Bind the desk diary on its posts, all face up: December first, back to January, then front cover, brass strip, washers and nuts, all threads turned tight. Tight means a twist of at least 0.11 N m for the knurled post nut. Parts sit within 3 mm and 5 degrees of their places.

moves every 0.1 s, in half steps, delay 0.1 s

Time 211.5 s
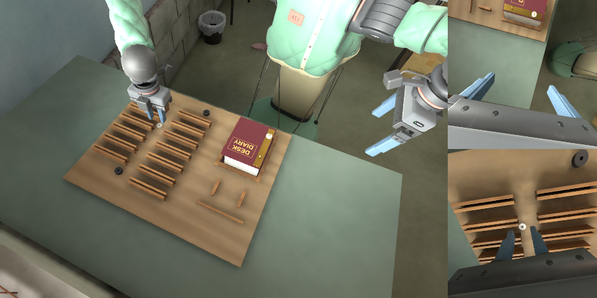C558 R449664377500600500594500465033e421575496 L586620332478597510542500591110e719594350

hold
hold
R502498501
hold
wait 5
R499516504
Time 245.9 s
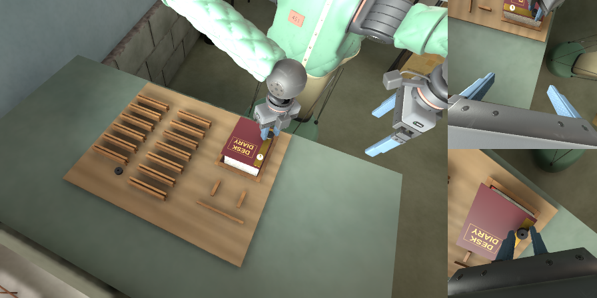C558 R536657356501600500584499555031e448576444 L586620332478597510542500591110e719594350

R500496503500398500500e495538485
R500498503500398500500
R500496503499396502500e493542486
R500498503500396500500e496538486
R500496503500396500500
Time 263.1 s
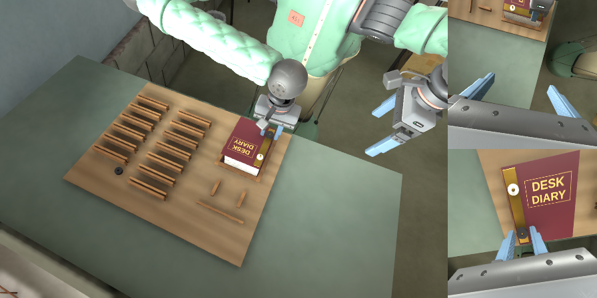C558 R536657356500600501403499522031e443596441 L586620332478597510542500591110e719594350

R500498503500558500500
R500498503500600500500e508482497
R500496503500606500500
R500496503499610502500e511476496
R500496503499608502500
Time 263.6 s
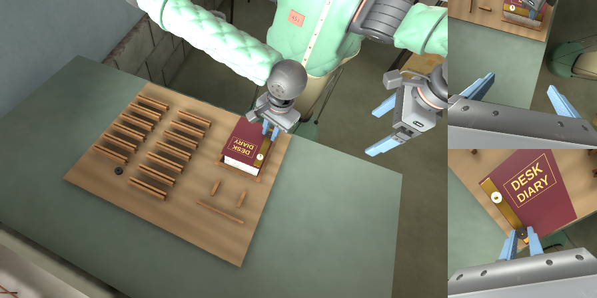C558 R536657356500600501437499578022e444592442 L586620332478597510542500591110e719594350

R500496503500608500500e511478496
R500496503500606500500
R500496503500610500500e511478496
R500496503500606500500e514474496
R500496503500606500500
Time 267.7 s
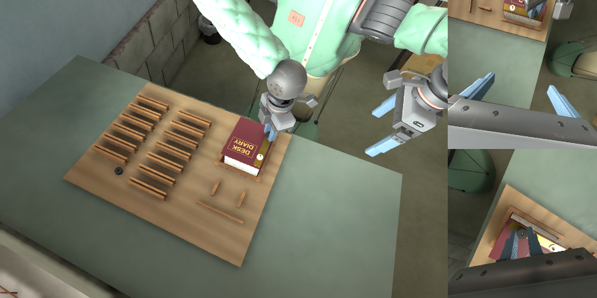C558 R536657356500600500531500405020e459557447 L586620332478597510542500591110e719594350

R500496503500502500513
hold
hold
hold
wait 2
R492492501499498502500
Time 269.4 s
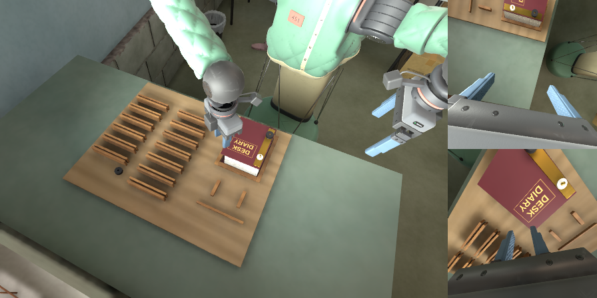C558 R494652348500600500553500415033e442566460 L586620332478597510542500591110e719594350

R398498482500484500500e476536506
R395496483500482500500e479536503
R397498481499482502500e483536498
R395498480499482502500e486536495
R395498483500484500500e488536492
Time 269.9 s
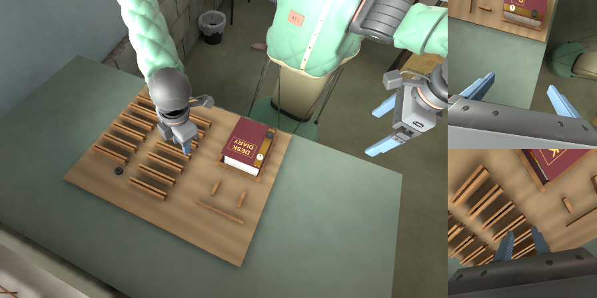C558 R470652343500600500565500424036e437572463 L586620332478597510542500591110e719594350

R398498482500484500500
R398498482499482502500
R397498481499482502500
R397504481499484502500e500538473
R401514482499484502500e504538469
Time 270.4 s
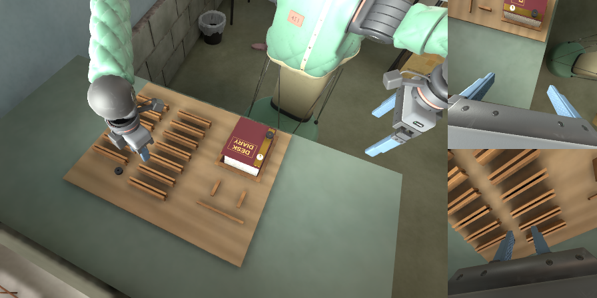C558 R439653336500600500577500436036e433581463 L586620332478597510542500591110e719594350

R413528484499486502500e503544466
R434540490500490500500e503548466
R464540495499494502500
R489530501
R499516502
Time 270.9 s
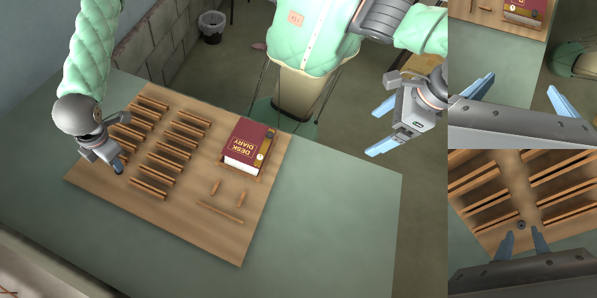C558 R425662333500600500582500443036e432588460 L586620332478597510542500591110e719594350

R502506504500500500500
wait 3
R500498503
hold
hold
R499514504
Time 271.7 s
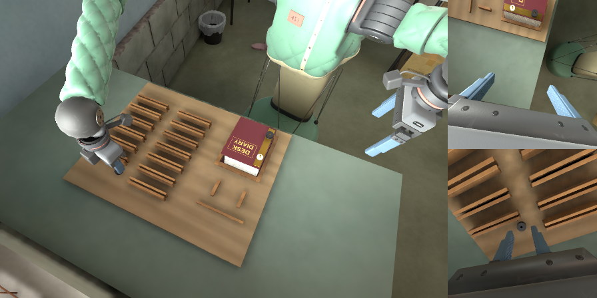C558 R425664334500600500582500443036e431589460 L586620332478597510542500591110e719594350

R498532506
R496538505
R497528503e506522481
R500516503
R502506504
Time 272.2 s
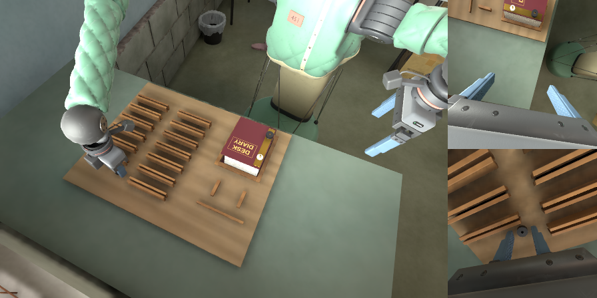C558 R424671334500600500582500443036e431593460 L586620332478597510542500591110e719594350

hold
hold
R499496502500500500464
hold
hold
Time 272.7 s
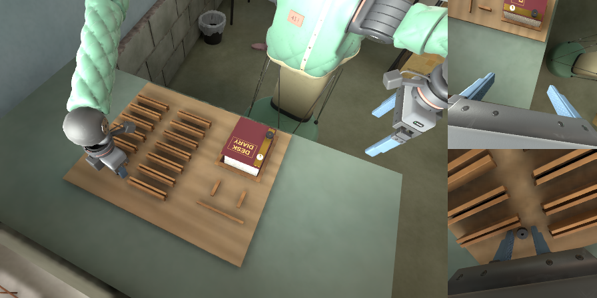C558 R425672334500600500582500443036e431593459 L586620332478597510542500591110e719594350

hold
hold
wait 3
R502480504
R505458504
R517432505
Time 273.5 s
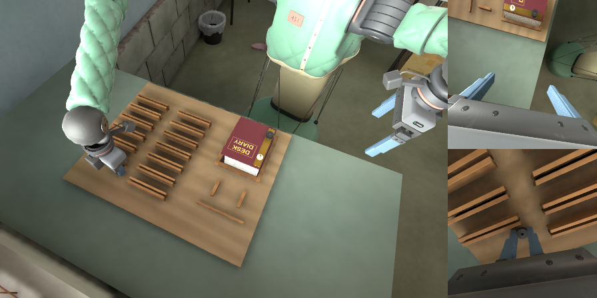C558 R425670334500600500582500443022e431593460 L586620332478597510542500591110e719594350

R536418505e518466489
R564420503e520464486
R588438503e523468480
R601468504e521480479
R604482503e521486476
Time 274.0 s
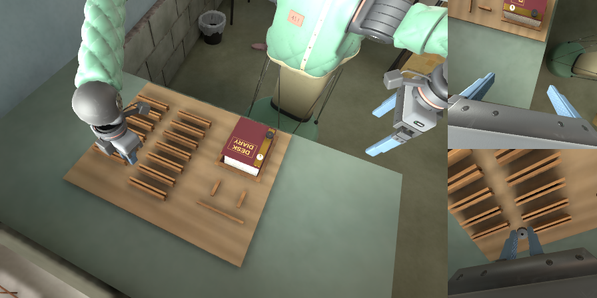C558 R440652334499600500582501443022e433582461 L586620332478597510542500591110e719594350

R608494504e521492473
R609496506e523492467
R612496506e525494466
R614498504e529494461
R609498503e532494461
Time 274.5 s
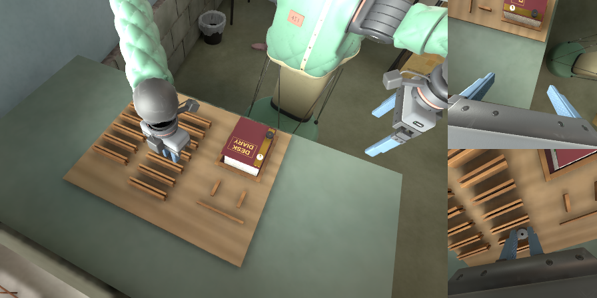C558 R469651335499600500582501443022e438576457 L586620332478597510542500591110e719594350

R609498503e534494458
R609496506e535494457
R608496504e537496455
R611496504e541496453
R611498504e545496452
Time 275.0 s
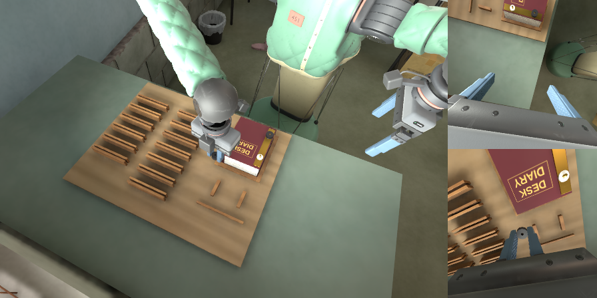C558 R502652335500600500582500443022e449570448 L586620332478597510542500591110e719594350

R602496505e544498453
R597496505e542500455
R574496504e536502462
R551498505
R526500504
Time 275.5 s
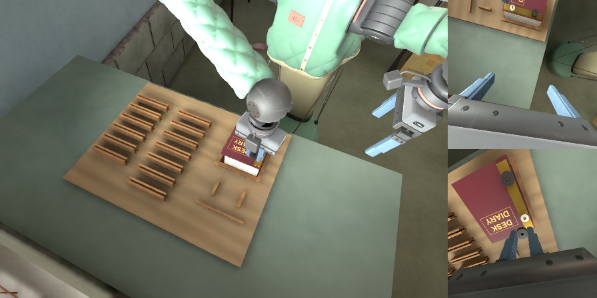C558 R523652335499600500582501443022e457568441 L586620332478597510542500591110e719594350

R506504502
hold
R497500503
R500498503
hold
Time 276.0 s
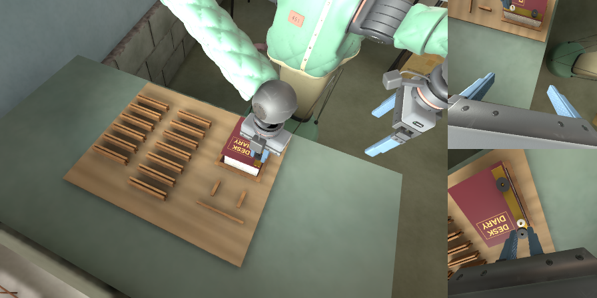C558 R525653336500600500582500443022e458568439 L586620332478597510542500591110e719594350

hold
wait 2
R502498507
R506500511
R508500512
R505500512
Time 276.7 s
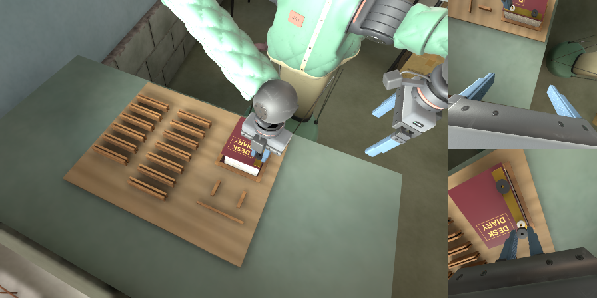C558 R526653337500600500582500443022e458568439 L586620332478597510542500591110e719594350

R504500511
R505500510
R502500507
R502502504
R500504503500510500500
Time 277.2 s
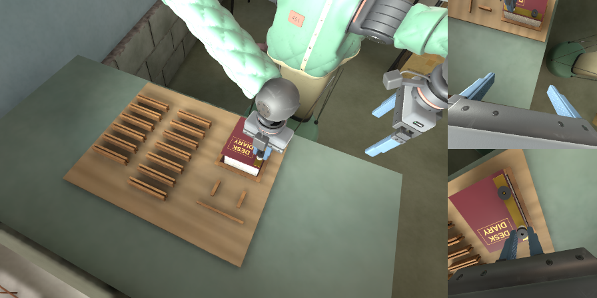C558 R527654338500600500582500443022e457568440 L586620332478597510542500591110e719594350

R500504503500524500500e511500488
R499500502500534500500
R500498503500538500500
R499502504500538500500
R499504504498538499500e514496491
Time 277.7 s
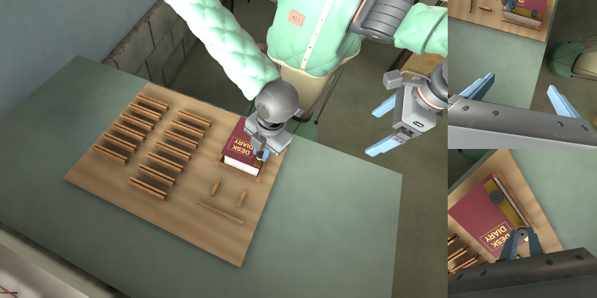C558 R527655338500600501567501426022e459566440 L586620332478597510542500591110e719594350

R500504503498528499500
hold
hold
R500498503500502500500
R500498503500516500500
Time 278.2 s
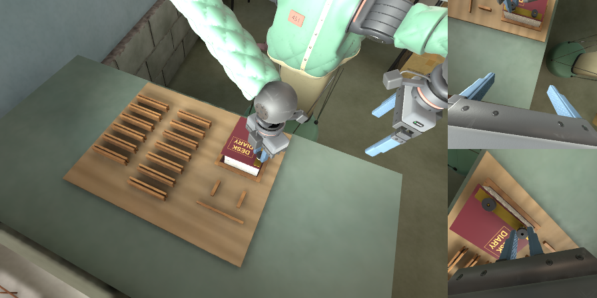C558 R527656338500600500552500414021e460563440 L586620332478597510542500591110e719594350

R500498503499530502500
R500496503499544502500
R500496503500552500500e519490490
R500496503498556499500
R500496503500554500500
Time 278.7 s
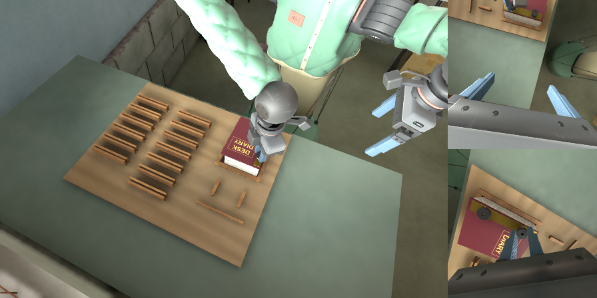C558 R527656338500600500524500403021e462560440 L586620332478597510542500591110e719594350

R500496503500534500500
hold
hold
R500500503500484500510e502516486
R500502503500464500500
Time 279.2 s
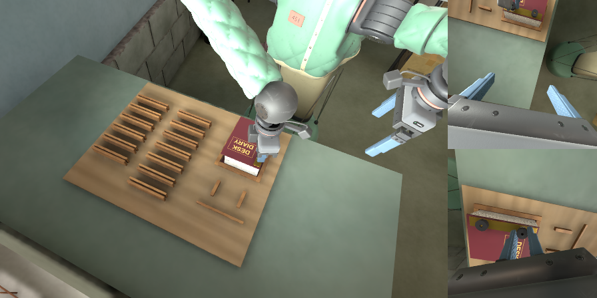C558 R527656338500600500498500400021e464558440 L586620332478597510542500591110e719594350

R500502503500430500500e483542485
R500502503500402500500e476554485
R499498502500388500500e474558485
R497496503498388499500e475556486
R499496504500386500500
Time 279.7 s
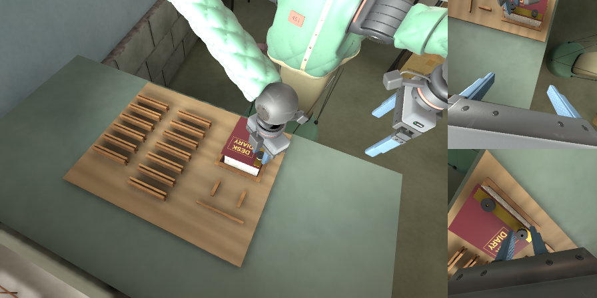C558 R527657338500600500569501427031e458568440 L586620332478597510542500591110e719594350

R502498504500386500500e483552485
R502498501500386500500
R499496502500388500500e488548487
R500498503500388500500
R500498503500388500500e491544486
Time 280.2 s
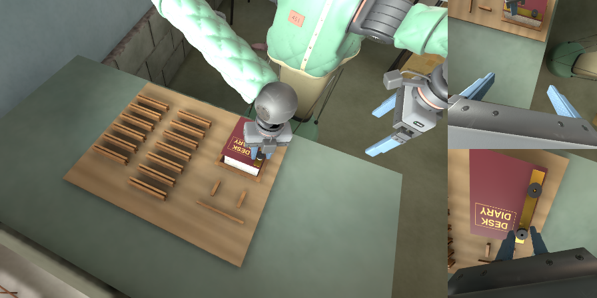C558 R527657338500600500599500514031e453577439 L586620332478597510542500591110e719594350

R500498503500388500500
R500496503500388500500e495540488
R499498504500386500500
R500496503500386500500e496538489
R500498503500386500500
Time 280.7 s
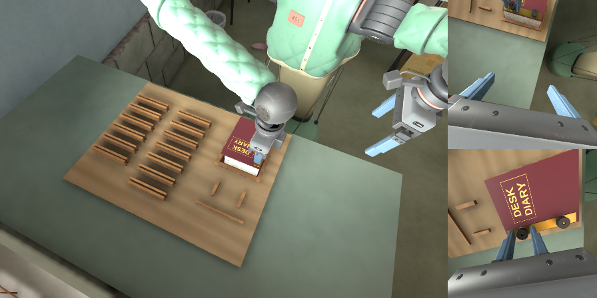C558 R527657338500600500539500592031e450586438 L586620332478597510542500591110e719594350

R500498503500388500500e499532489
R499500504500386500500
R500494503498386499500e499532489
R500498503498388499500
R499496502499388502500e502530489
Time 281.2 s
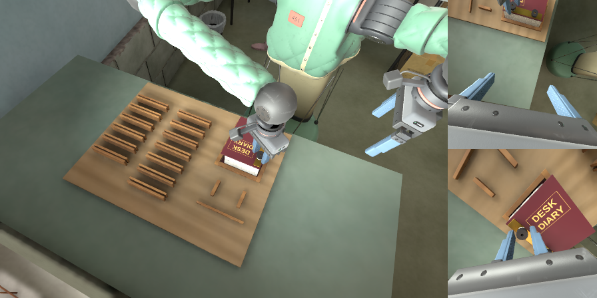C558 R527657338501600500431500572031e447595437 L586620332478597510542500591110e719594350

R500498503499388502500e503530487
R502496501500404500469
R500498503500476500500e505512491
R500498503500556500500
R500498503500600500500e510486495
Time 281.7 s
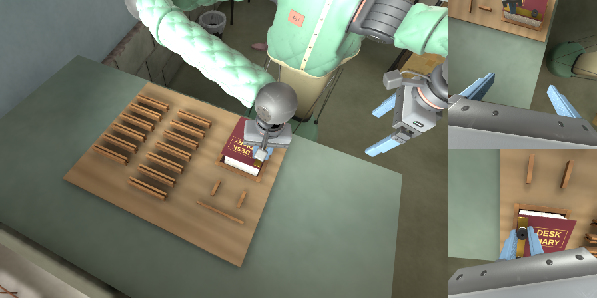C558 R527657338500600500401500514022e447598436 L586620332478597510542500591110e719594350

R500498503500608500500
R500498503500608500500e510484495
R500498503500606500500
R500498503500608500500e512478495
R500498503500606500500
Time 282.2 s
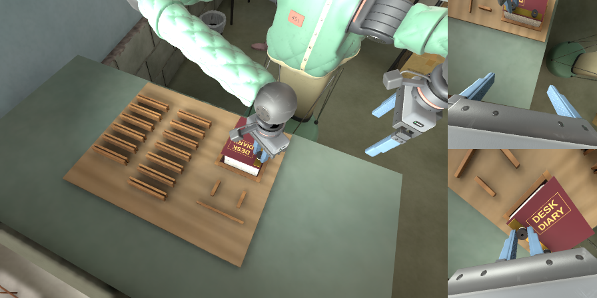C558 R527657338500600500463500593022e448591437 L586620332478597510542500591110e719594350

R500498503500608500500e514480493
R500498503500606500500
R500498503500606500500e514482493
R500498503500608500500
R500498503500606500500e517478493
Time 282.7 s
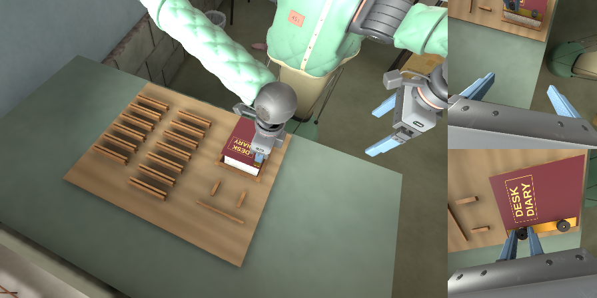C558 R527657338500600500549500587022e450585438 L586620332478597510542500591110e719594350

R500498503500608500500
R500498503500608500500e519474493
R500498503500606500500
R500498503500606500500e521476492
R500498503500608500500
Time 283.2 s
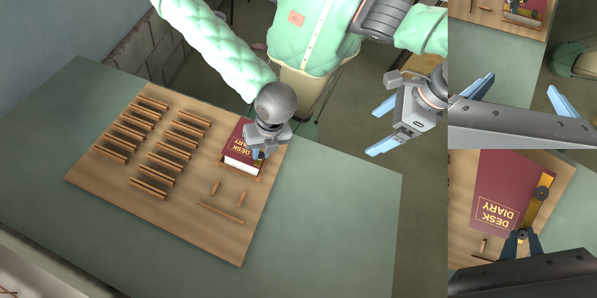C558 R527657338500600500600500508022e453576439 L586620332478597510542500591110e719594350

R500498503500606500500e525470493
R499498502500608500500
R499498502500608500500e529470491
R499498502500608500500
R500498503500608500500e534466492
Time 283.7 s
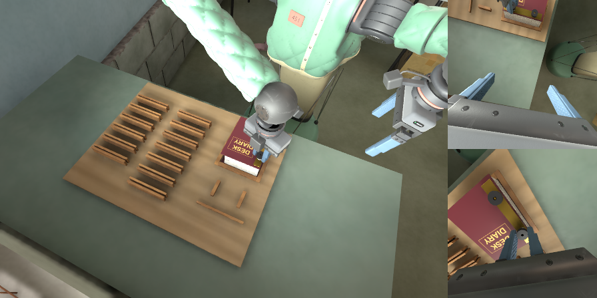C558 R527657338500600500562500421022e459566440 L586620332478597510542500591110e719594350

R500498503500600500500
R500498503500564500500
R499496502500522500500
hold
hold
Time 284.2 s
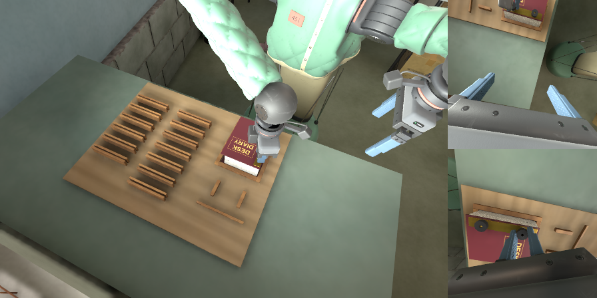C558 R527657338500600500498500400022e464559440 L586620332478597510542500591110e719594350

R500496503
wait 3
R500498503500484500510
R500498503500462500509
R500498503500430500500e486540485
R499496502500404500500
